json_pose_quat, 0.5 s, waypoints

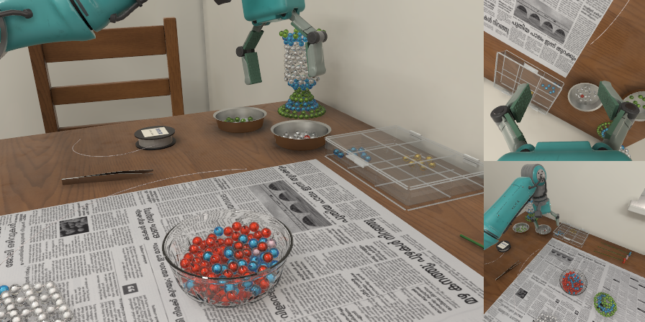R 1026 -99 126, 5 -22 -97, -49 85 -21, 96. Camera 757 -684 270, 31 87 -38, 94 -34 -4
{"arm": {"position": [1.026, -0.099, 0.126], "rotation": [0.005, 0.252, -0.961, 0.112], "gripper": 0.096}}

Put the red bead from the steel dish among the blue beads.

{"arm": {"position": [1.049, -0.047, 0.123], "rotation": [0.061, 0.530, -0.810, 0.244]}}
